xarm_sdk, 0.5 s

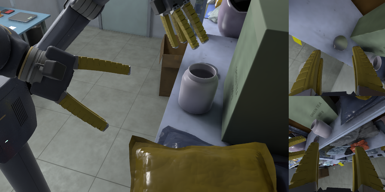R 592 -135 1570, 82 29 -50, -19 -68 -71, 96. L 713 115 1589, 54 -13 -83, 52 -73 44, 86. Camera 733 -470 1888, -18 74 -65, 96 26 3
right.set_servo_cartesian([592.5, -134.6, 1570.4, -125.0, -30.0, -51.1])
right.set_gripper_position(743)
left.set_servo_cartesian([712.7, 114.7, 1589.0, 152.1, -19.2, 45.0])
left.set_gripper_position(667)

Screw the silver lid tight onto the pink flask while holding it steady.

right.set_servo_cartesian([658.5, -98.1, 1573.8, -123.7, -70.0, -31.9])
right.set_gripper_position(741)
left.set_servo_cartesian([731.2, 103.7, 1590.2, 164.9, -41.3, 4.2])
left.set_gripper_position(664)
